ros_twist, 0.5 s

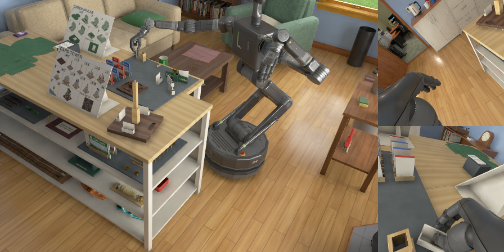R 629 -550 60, 9 29 -95, 95 -30 0, 0, tips 15 40 124, 24 53 125, 6 53 125, -10 40 61, -21 39 55. L 277 428 294, 0 0 -100, -86 -50 0, 96, tips 15 12 123, 21 -106 124, 4 -106 125, -13 -107 122, -28 -104 102. Base. Camera 1476 1668 1183, -42 -68 -60, -88 48 7

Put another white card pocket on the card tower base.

right_twist: {linear: {x: -0.003, y: 0.003, z: 0.069}, angular: {x: 0.00, y: 0.00, z: 0.00}}
right_gripper: {position: 0.000}
right_thumb: {thumb_x: 0.000, thumb_y: 0.000, thumb_z: 0.000}
right_index: {index_x: 0.000, index_y: 0.000, index_z: 0.000}
right_middle: {middle_x: 0.000, middle_y: 0.000, middle_z: 0.000}
right_ring: {ring_x: 0.000, ring_y: 0.001, ring_z: -0.006}
right_little: {little_x: -0.001, little_y: 0.001, little_z: -0.004}
left_twist: {linear: {x: 0.000, y: 0.000, z: 0.000}, angular: {x: 0.00, y: 0.00, z: 0.00}}
left_gripper: {position: 0.096}
left_thumb: {thumb_x: 0.000, thumb_y: 0.000, thumb_z: 0.000}
left_index: {index_x: 0.000, index_y: 0.000, index_z: 0.000}
left_middle: {middle_x: 0.000, middle_y: 0.000, middle_z: 0.000}
left_ring: {ring_x: 0.000, ring_y: 0.000, ring_z: 0.000}
left_little: {little_x: 0.000, little_y: 0.000, little_z: 0.000}
cmd_vel: {linear: {x: 0.000, y: 0.000}, angular: {z: 0.000}}
